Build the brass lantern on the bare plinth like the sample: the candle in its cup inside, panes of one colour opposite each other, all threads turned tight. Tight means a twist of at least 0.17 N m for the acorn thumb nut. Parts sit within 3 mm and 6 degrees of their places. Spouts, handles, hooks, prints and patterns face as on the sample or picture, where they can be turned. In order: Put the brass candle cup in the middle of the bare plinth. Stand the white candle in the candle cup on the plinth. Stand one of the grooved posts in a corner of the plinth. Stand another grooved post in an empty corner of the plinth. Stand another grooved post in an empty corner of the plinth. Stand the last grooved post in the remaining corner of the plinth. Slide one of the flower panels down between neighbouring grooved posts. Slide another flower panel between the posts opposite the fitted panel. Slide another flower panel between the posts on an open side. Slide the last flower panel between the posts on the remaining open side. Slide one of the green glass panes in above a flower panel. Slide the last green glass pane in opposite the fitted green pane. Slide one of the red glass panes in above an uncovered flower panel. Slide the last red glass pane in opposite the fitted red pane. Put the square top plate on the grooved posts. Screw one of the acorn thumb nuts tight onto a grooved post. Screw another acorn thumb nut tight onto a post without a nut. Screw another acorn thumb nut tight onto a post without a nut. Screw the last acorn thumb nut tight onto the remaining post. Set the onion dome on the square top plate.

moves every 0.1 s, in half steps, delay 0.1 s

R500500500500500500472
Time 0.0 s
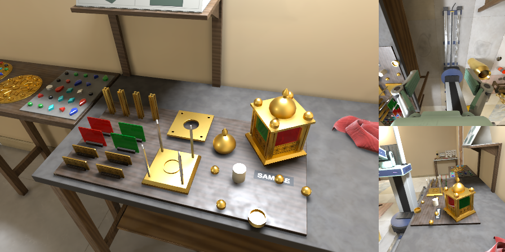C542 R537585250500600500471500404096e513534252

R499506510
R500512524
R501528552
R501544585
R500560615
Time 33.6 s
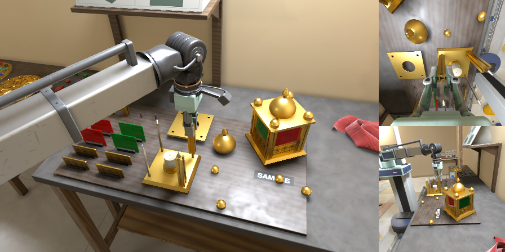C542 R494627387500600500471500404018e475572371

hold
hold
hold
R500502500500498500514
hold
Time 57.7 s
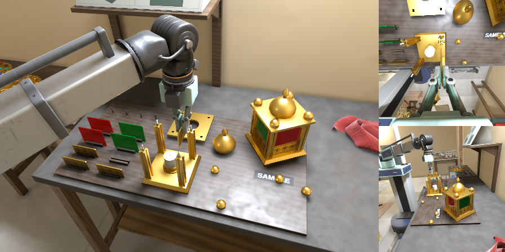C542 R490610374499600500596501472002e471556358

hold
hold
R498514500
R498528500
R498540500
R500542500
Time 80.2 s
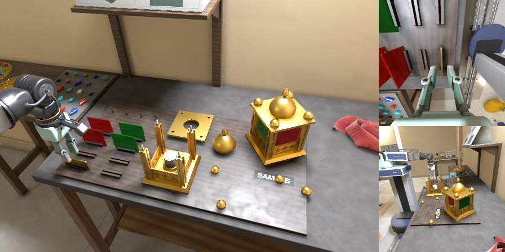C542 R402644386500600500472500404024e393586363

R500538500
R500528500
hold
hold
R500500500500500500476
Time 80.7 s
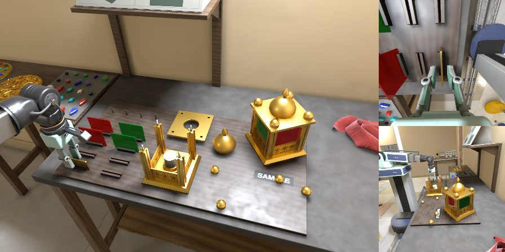C542 R402650386500600500472500404024e393590363

hold
hold
hold
hold
hold
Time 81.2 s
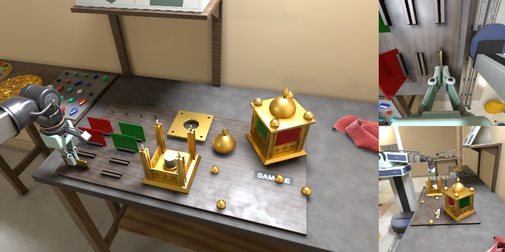C542 R402650386500600500472500404002e393590363

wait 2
R500482500
R500460500
R508420501
R518388502
R544370503
R570368505
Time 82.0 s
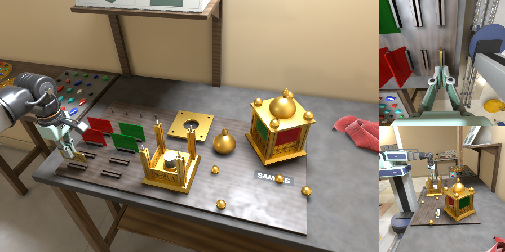C542 R403636386500600500472500404002e395576363

R602384506
R626404509
R644430509
R654450512
R660466512
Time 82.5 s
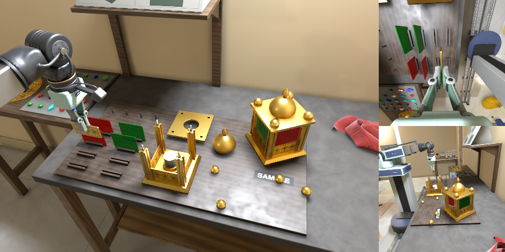C542 R427615388500600500472500404002e417560366

R662474511
R662480511
R660480510
R656482510
R646486511
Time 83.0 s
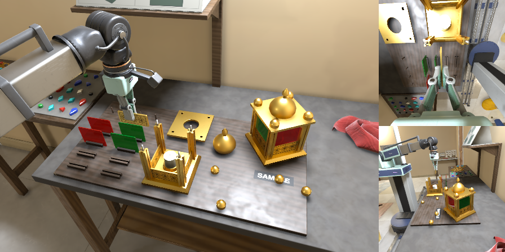C542 R461610390499600500472500404002e448556371

R614496508
R576508506
R538510502
hold
hold
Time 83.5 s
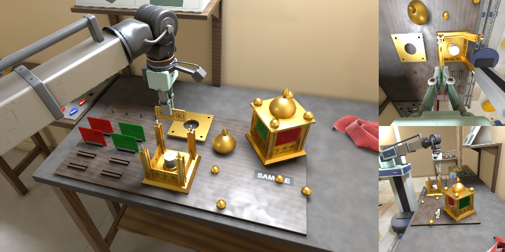C542 R480610391500600500472500404002e463556373

hold
R500514500
R500530500
R500540500
R500542500
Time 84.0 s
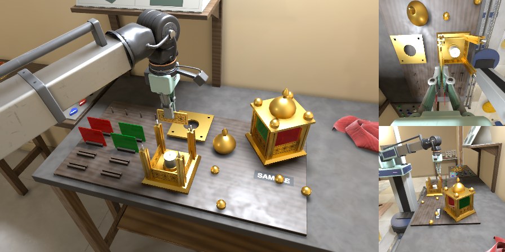C542 R480614391500600500472500404002e463559373

R500544500
R500552500
R500572500
R500594500
R500610500
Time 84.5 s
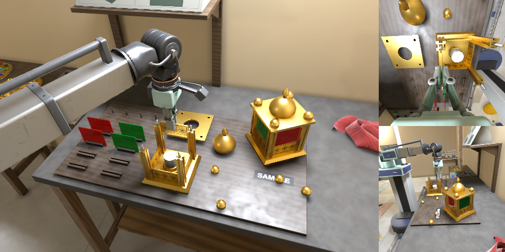C542 R480627391500600500472500404002e463571373

R500610500
R500588500
R500562500
R498534500
hold
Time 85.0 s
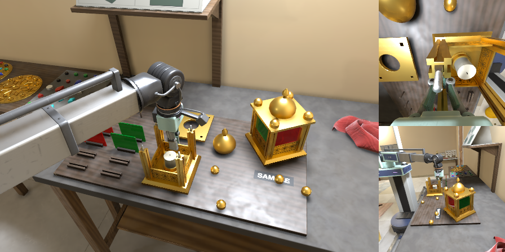C542 R480645391500600500472500404002e463586373

hold
hold
R500502500500500500510
R500502500500500500509
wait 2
R500498500
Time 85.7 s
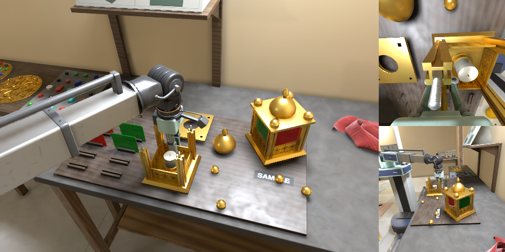C542 R480645391500600500472500404015e463586373

hold
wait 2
R500482500
R500460500
R500422500
R498388500
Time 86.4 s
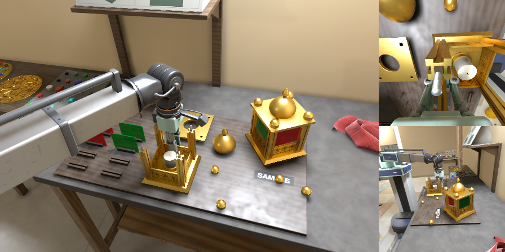C542 R480641391500600500472500404015e463581373

R496360502
R488350503500500500509
R465366510
R436398518
R405466524
